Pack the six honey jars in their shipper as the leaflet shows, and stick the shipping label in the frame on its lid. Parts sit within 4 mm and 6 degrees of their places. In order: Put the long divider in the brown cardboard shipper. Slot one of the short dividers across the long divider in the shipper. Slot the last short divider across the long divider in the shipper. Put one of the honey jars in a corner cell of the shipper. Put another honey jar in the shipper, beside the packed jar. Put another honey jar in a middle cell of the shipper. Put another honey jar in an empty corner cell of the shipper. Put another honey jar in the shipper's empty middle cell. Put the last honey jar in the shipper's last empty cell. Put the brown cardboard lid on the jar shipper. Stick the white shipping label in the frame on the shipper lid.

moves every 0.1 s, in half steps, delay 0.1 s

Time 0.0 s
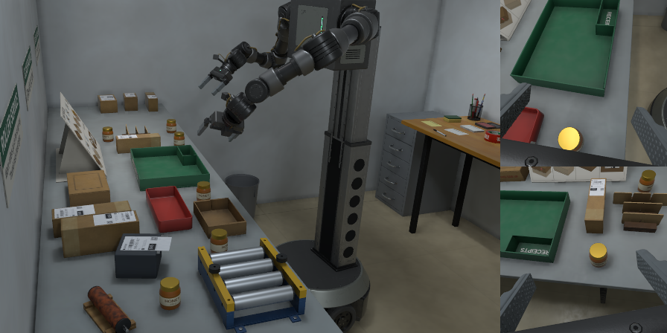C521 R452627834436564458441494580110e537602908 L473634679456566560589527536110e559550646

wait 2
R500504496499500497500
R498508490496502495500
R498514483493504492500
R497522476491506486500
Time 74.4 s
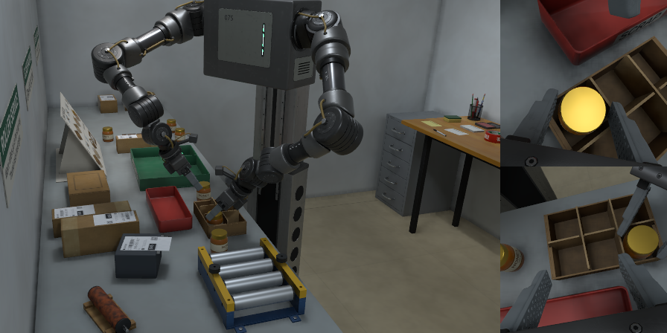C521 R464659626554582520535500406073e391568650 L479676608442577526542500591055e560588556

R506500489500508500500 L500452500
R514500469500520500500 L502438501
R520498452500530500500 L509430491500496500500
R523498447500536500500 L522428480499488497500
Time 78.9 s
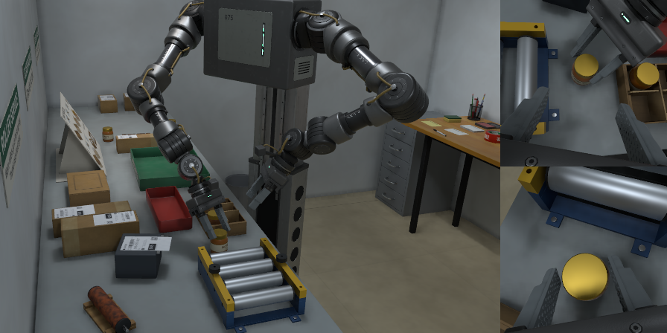C521 R487678577545582465439500420046e420592644 L507651579441581494490500599073e598565554

hold
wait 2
R500482500
R500462500
R500442500
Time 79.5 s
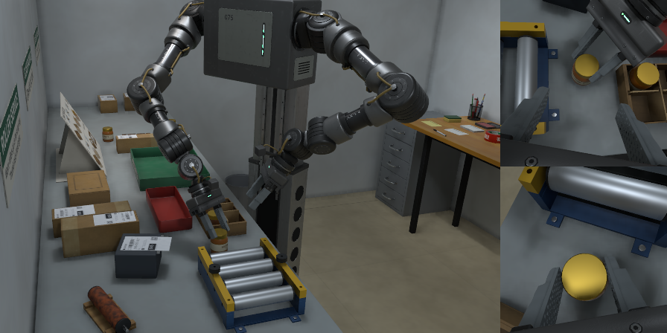C521 R487677577545582465439500421045e420591644 L507651579441581494490500599073e598565554

R499428502
R498410504
R498400508
R491416534500494500500
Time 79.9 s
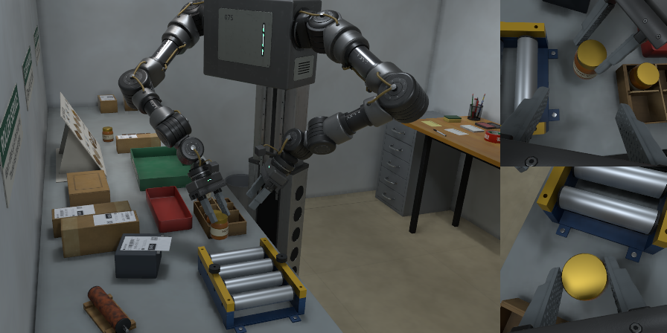C521 R486660577545582465439499421045e411582642 L507651579441581494490500599073e598565554

R486438562500488500500
R479466588500484500500
R477486601501480498500
R476498602501480498500
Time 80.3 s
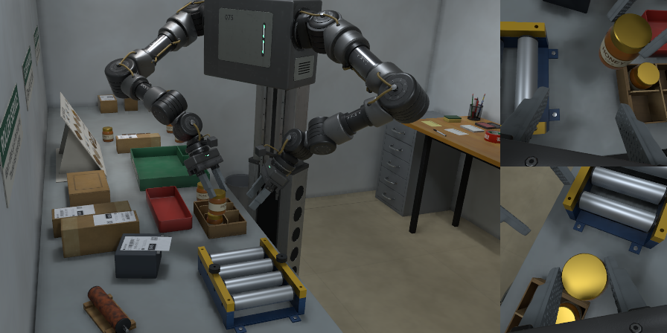C521 R484649588547582468445499417045e402578646 L507651579441581494490500599073e598565554

R476500598501482498500
R482502583500486500500
R487502563500488500500
R493500535
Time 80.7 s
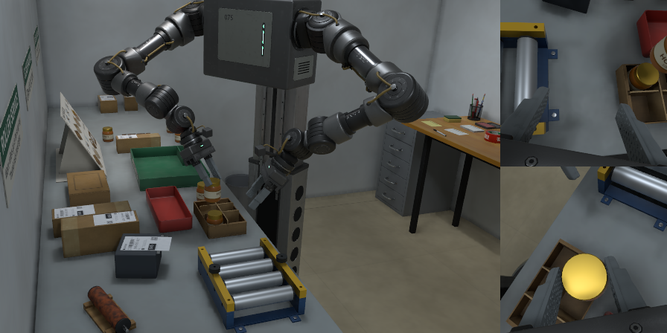C521 R479649608551582474455499411045e391578657 L507651579441581494490500599073e598565554

hold
hold
hold
hold
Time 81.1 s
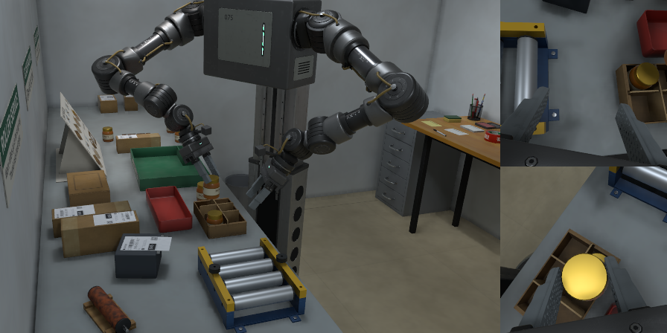C521 R478649612552582476458499409045e389579659 L507651579441581494490500599073e598565554

R520504501
R542512502
R567518501502498501500
R581524500
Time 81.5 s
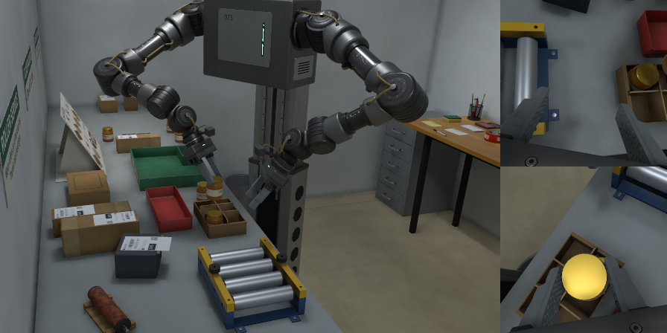C521 R483651612552582476458500409045e395582656 L507651579441581494490500599073e598565554

R570536500
R546548502
R520546501
R504538502
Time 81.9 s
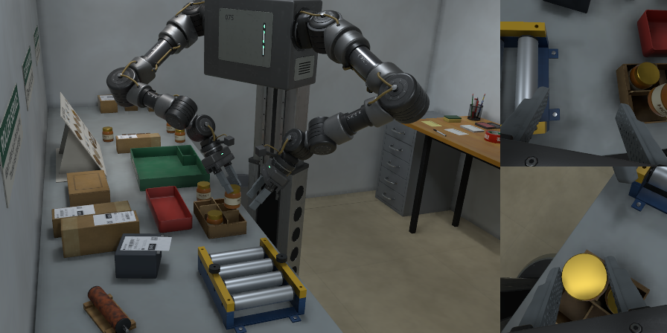C521 R496658612552582477459500409045e403588653 L507651579441581494490500599073e598565554

R497532501
R499530502
R499536502
R500542500
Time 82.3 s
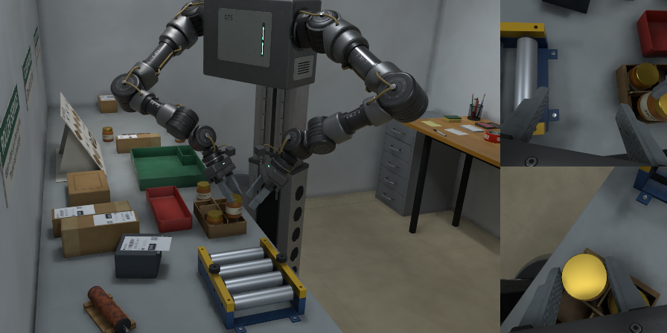C521 R496665612552582477459500409045e405592655 L507651579441581494490500599073e598565554

R500542500
R499540502
R499532502
R500522500
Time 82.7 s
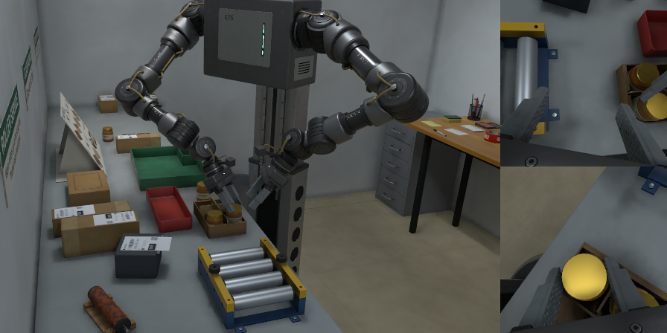C521 R496675612552582477459500409045e408597657 L507651579441581494490500599073e598565554

R500510500
hold
R497502501
hold
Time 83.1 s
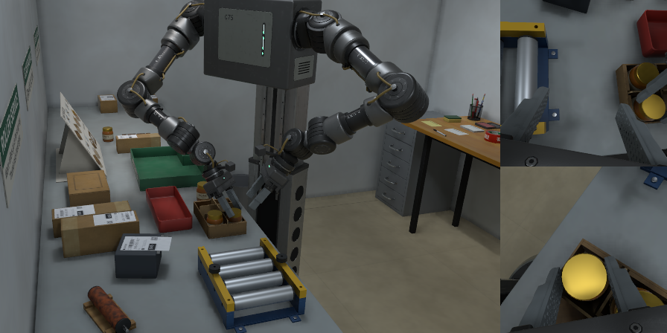C521 R496677612552582476459500409045e409598658 L507651579441581494490500599073e598565554

R497502501500500500510
hold
hold
hold
R502496501 L501498503500502500500
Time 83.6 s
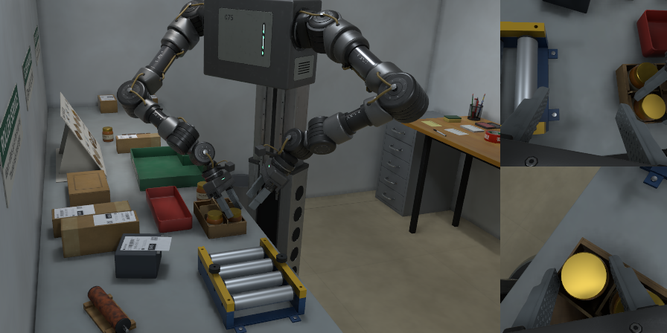C521 R496678612552582476459500409055e409598658 L507651579441581494490500599073e598565554

R502480501 L510494516500510500500
R501458498 L524494533500520500500
R499436497 L548498554499528497500
R497424494500504500518 L565506570500530496500e542492519
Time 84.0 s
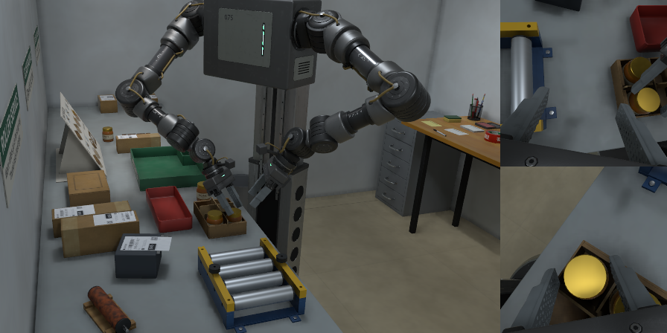C521 R496673612552582476459500409055e407596657 L509651582441581498497500600073e600564554

R489426469501512498500 L560510583500526496500e527502517
R479438442499522497500 L541514594500522496500e508524515
R468458414499530497500 L511514605498520495500
R461478401497536496500 L485514607498516495500
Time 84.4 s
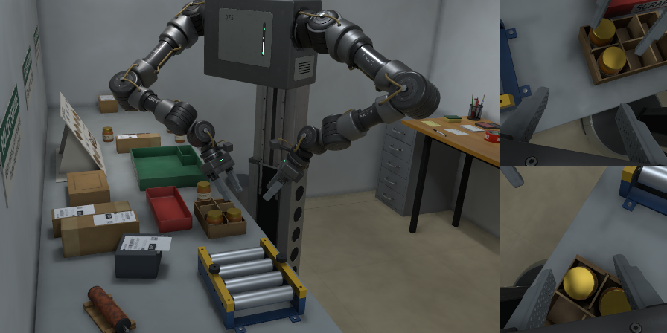C521 R494659606551582472451500413071e404589653 L521652599444582508516501599073e606565558

R457488396497540496500 L471510591500512496500
R457488396497540496500 L467508573501508498500
R459488397495540497500 L457506570501506498500
R460488398495538497500 L446506578501506498500e415580517
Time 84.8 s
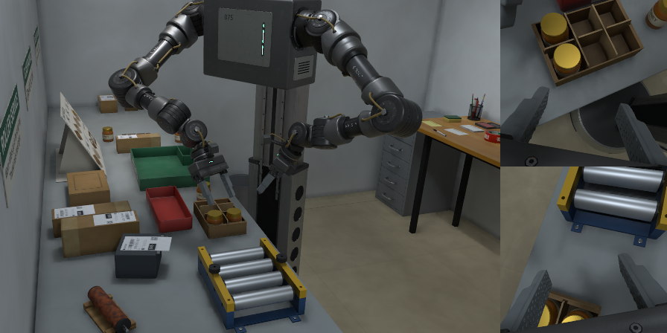C521 R484655582542580456427501432073e406587649 L515655619448584513526501597073e593584561

R460488400496538498500 L433504585498506499500e396586522
R457488401496538498500 L423504586498506499500e381580529
R465490416496534498500 L420506585500506500500e365564529
R474492437496526498500 L418506584500504500500e340542522
